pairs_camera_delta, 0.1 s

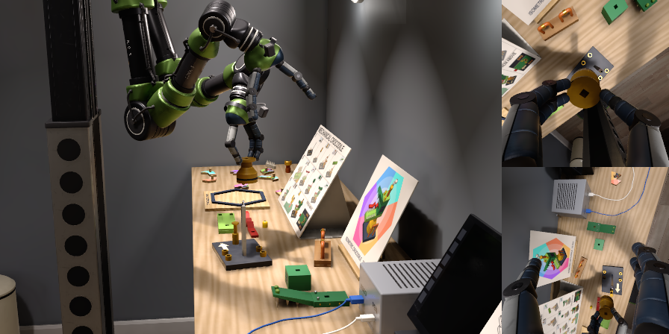R 69 -142 1520, 36 93 1, -90 35 -26, 126, tips 0 -75 146, 12 74 147, -12 74 147. L -13 -27 1771, 13 98 14, -63 19 -75, 41, tips 0 29 144, 12 -29 146, -12 -29 146. Base. Camera 650, -1 -97 -23

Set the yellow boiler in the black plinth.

R: position x=+0 y=+0 z=+0 index index_x=+0 index_y=+0 index_z=+0 middle middle_x=+0 middle_y=+0 middle_z=+0 | L: position x=-8 y=+26 z=-34 rotation rx=+1.7 ry=+3.9 rz=+1.7 grip=-15 thumb thumb_x=+0 thumb_y=-18 thumb_z=-5 index index_x=+0 index_y=+16 index_z=-4 middle middle_x=+0 middle_y=+16 middle_z=-4 | base forward=+0 left=+0 turn_left=+0.0
